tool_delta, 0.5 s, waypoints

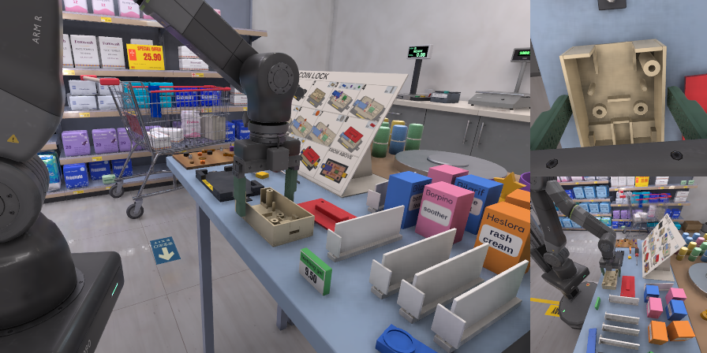R 8 236 521, 0 100 0, 87 0 49, 92. Base. Camera 266, 1 33 94, 100 -3 0

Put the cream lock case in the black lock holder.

R501499495500500500477 B500500500
